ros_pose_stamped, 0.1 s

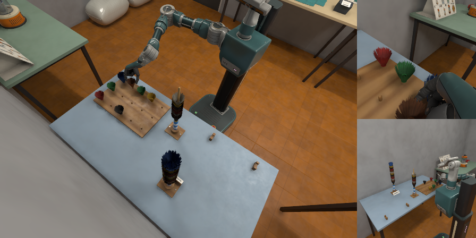R 572 -379 71, 40 23 -89, 50 -87 1, 33, tips 15 13 124, 16 78 126, 6 44 71, -10 40 63, -21 39 57. Base. Camera 904 331 898, -38 -32 -87, -72 69 6
pose: {position: {x: 0.5719, y: -0.3795, z: 0.0714}, orientation: {x: -0.938, y: -0.253, z: -0.229, w: 0.058}}
gripper: {position: 0.0326}
thumb: {thumb_x: 0.0149, thumb_y: 0.0131, thumb_z: 0.1242}
index: {index_x: 0.0156, index_y: 0.0778, index_z: 0.1257}
middle: {middle_x: 0.0062, middle_y: 0.0436, middle_z: 0.0707}
ring: {ring_x: -0.0099, ring_y: 0.0402, ring_z: 0.0630}
little: {little_x: -0.0213, little_y: 0.0393, little_z: 0.0568}
base: {forward: 0.0000, left: 0.0000, turn_left: 0.000}

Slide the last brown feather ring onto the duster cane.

pose: {position: {x: 0.5724, y: -0.3610, z: 0.1146}, orientation: {x: -0.928, y: -0.290, z: -0.224, w: 0.064}}
gripper: {position: 0.0178}
thumb: {thumb_x: 0.0154, thumb_y: 0.0164, thumb_z: 0.1241}
index: {index_x: 0.0159, index_y: 0.0741, index_z: 0.1255}
middle: {middle_x: 0.0062, middle_y: 0.0435, middle_z: 0.0693}
ring: {ring_x: -0.0099, ring_y: 0.0410, ring_z: 0.0623}
little: {little_x: -0.0211, little_y: 0.0393, little_z: 0.0564}
base: {forward: -0.0001, left: 0.0001, turn_left: 0.000}
